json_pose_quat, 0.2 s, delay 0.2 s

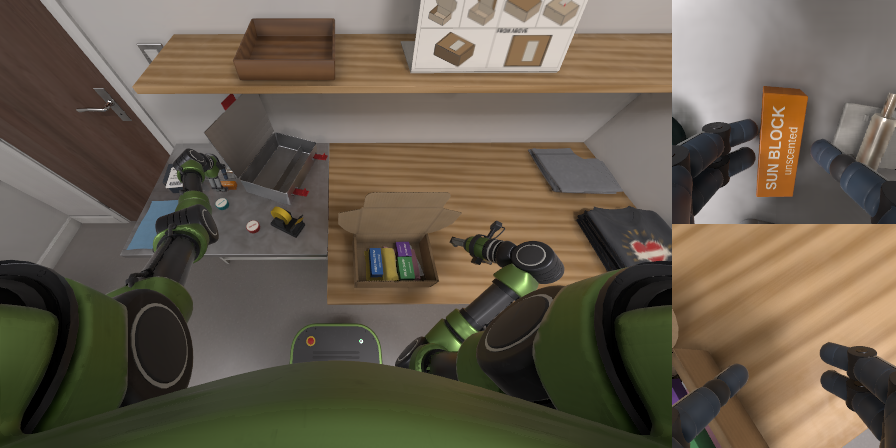R 388 -421 137, 37 -21 -91, -50 -87 0, 53, tips 0 -35 145, 12 35 146, -12 35 147. L 753 497 31, 12 0 -99, 99 0 12, 40, tips 0 29 145, 12 -28 147, -12 -28 146. Base. Head 0 60. Camera 101 1 802, 50 0 -87, 0 -100 0
{"right": {"position": [0.388, -0.421, 0.137], "rotation": [0.056, 0.943, -0.252, 0.210], "gripper": 0.053, "thumb": [0.000, -0.035, 0.145], "index": [0.012, 0.035, 0.146], "middle": [-0.012, 0.035, 0.147]}, "left": {"position": [0.753, 0.497, 0.031], "rotation": [0.043, 0.705, 0.706, 0.043], "gripper": 0.040, "thumb": [0.000, 0.029, 0.145], "index": [0.012, -0.028, 0.147], "middle": [-0.012, -0.028, 0.146]}, "base": [0.000, 0.000, 0.000], "head": [0.001, 1.048]}

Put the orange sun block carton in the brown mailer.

{"right": {"rotation": [0.055, 0.943, -0.252, 0.210], "gripper": 0.054}, "left": {"position": [0.753, 0.496, 0.026], "gripper": 0.035, "thumb": [0.000, 0.024, 0.146], "index": [0.012, -0.023, 0.147], "middle": [-0.012, -0.025, 0.147]}, "head": [-0.001, 1.048]}
